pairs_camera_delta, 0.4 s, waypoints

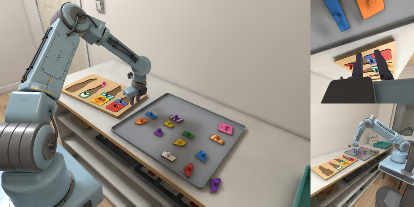R -90 -18 1022, -15 76 64, -72 36 -60, 26. Base. Camera 637, 4 -83 -55

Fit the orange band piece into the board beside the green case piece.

position x=+133 y=+41 z=-52 rotation rx=-4.0 ry=+22.7 rz=+12.9
